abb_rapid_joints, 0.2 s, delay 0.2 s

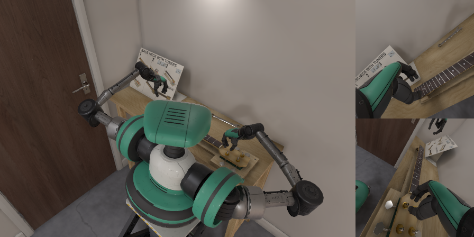R joints 85 46 -78 114 93 -60 -16, 428 -18 967, 1 0 -100, 18 98 0, 17, tips 15 31 124, 24 63 125, 6 63 125, -10 40 66, -21 39 60. L joints 111 103 -84 114 89 -74 11, 417 463 1080, -1 0 -100, -100 1 1, 33, tips 15 -23 124, 23 -71 125, 6 -71 125, -10 -40 66, -21 -39 60. Torso joints 248. Base. Camera -370 -400 1890, 56 51 -65, 68 -73 0
T_ROB_R: MoveAbsJ [85.1,46.0,-77.8,113.6,92.7,-60.4,-15.5], vmax, fine, tool0;
T_ROB_R: g_MoveTo 17.0;
T_ROB_R: Set_thumb [14.8,30.8,124.4];
T_ROB_R: Set_index [23.9,62.8,125.2];
T_ROB_R: Set_middle [6.2,63.0,125.5];
T_ROB_R: Set_ring [-9.7,40.1,66.1];
T_ROB_R: Set_little [-21.4,38.9,59.7];
T_ROB_L: MoveAbsJ [111.4,102.9,-83.5,113.8,88.5,-74.4,10.9], vmax, fine, tool0;
T_ROB_L: g_MoveTo 33.2;
T_ROB_L: Set_thumb [14.7,-22.6,124.4];
T_ROB_L: Set_index [23.5,-71.1,125.4];
T_ROB_L: Set_middle [6.0,-70.6,125.2];
T_ROB_L: Set_ring [-9.6,-40.4,66.3];
T_ROB_L: Set_little [-21.4,-39.4,59.8];
Set_torso [248.2];
Set_base [0.0,0.0,0.0];

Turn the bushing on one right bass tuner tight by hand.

T_ROB_R: MoveAbsJ [84.5,30.7,-76.3,89.6,114.8,-86.0,-73.6], vmax, fine, tool0;
T_ROB_R: g_MoveTo 17.2;
T_ROB_R: Set_index [23.9,62.9,125.3];
T_ROB_R: Set_middle [6.2,63.1,125.6];
T_ROB_R: Set_ring [-9.9,40.7,66.0];
T_ROB_R: Set_little [-20.8,38.9,59.2];
T_ROB_L: g_MoveTo 33.3;
T_ROB_L: Set_thumb [14.6,-22.4,124.3];
T_ROB_L: Set_index [23.8,-71.2,124.9];
T_ROB_L: Set_middle [5.9,-70.7,125.2];
T_ROB_L: Set_ring [-9.6,-40.4,66.5];
T_ROB_L: Set_little [-21.1,-39.5,59.6];
Set_base [0.0,-0.2,0.0];
